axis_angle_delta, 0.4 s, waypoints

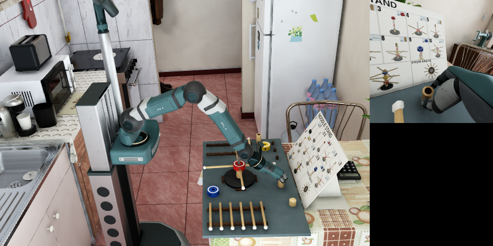R 741 -50 59, 35 39 -85, 74 -67 0, 11, tips 15 28 124, 15 66 125, 7 44 69. Base. Camera 531 -1474 1192, -13 86 -50, 99 11 -8

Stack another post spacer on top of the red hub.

position: -0.1 0.0 0.2; rotation: -0.68 0.06 -0.73 0.2; gripper: 0.0; thumb: 0.1 1.1 -0.3; index: 0.1 -1.1 -0.3; middle: 0.0 0.0 -0.3
base: 0.0 0.0 0.0
